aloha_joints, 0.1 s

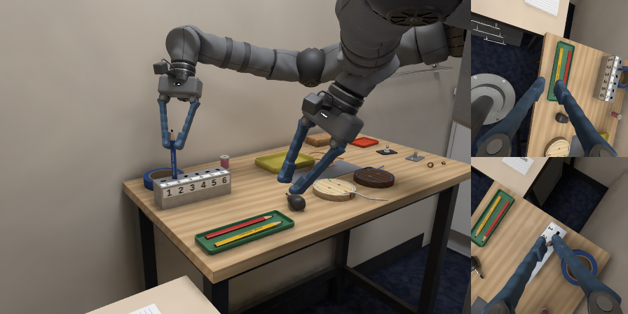R joints 67 34 -47 60 -137 110 -94, 692 -266 149, 11 41 -90, 97 -25 1, 11. L joints 101 11 -108 122 -144 93 -55, 440 -41 145, 45 -7 -89, 52 -79 32, 19. Camera 553 630 428, -1 -94 -33, -100 1 0
[1.760, 0.197, -1.886, 2.124, -2.507, 1.617, -0.956, 0.15, 1.166, 0.586, -0.815, 1.041, -2.383, 1.926, -1.636, 0.09]

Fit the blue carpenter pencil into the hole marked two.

[1.760, 0.197, -1.886, 2.125, -2.507, 1.618, -0.955, 0.15, 1.163, 0.586, -0.814, 1.042, -2.384, 1.923, -1.635, 0.25]
